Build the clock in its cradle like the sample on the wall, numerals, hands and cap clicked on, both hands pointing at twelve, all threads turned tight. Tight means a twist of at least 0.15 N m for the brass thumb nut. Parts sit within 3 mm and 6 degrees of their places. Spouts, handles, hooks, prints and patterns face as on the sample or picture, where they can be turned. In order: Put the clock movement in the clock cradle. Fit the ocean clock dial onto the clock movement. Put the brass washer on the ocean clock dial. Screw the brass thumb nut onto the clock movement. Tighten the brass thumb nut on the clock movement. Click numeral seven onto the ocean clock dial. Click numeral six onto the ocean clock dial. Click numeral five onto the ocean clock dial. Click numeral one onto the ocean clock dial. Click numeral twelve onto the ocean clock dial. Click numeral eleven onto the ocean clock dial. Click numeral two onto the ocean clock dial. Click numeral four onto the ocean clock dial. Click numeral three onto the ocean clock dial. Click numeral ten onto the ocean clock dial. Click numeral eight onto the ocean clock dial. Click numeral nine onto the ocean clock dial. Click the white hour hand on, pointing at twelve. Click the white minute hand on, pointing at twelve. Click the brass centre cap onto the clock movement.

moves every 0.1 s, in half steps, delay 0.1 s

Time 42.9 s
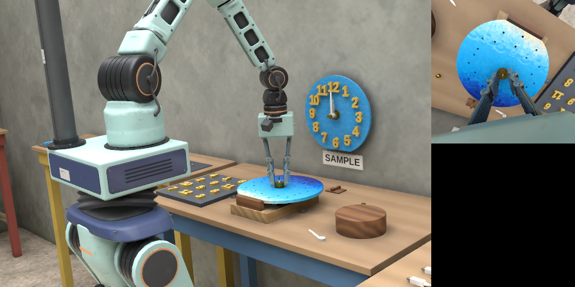C511 R536604637500600501403500526023e490461625

R501500496498614499500
R501500496498614499500
R501500496496604499500
R501500496496568499500
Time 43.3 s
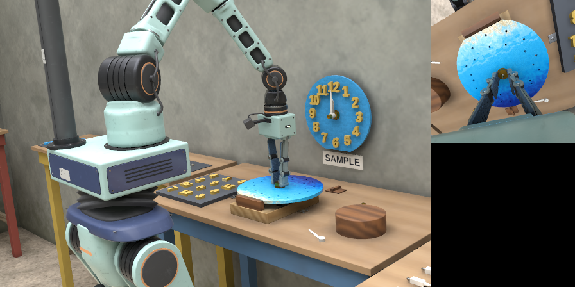C511 R537604637500600501457499590023e484464633

R501500496499522498500
hold
hold
R501500498498498499511
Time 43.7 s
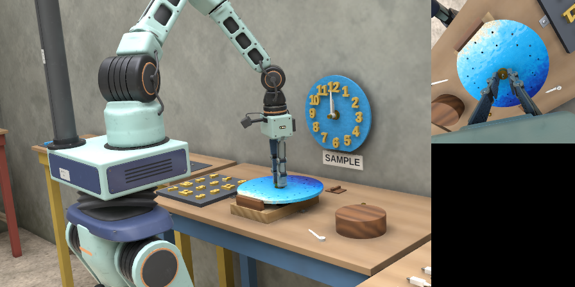C511 R537604637501600501475500597023e482466636

hold
hold
R498500499
R498500499499492502500
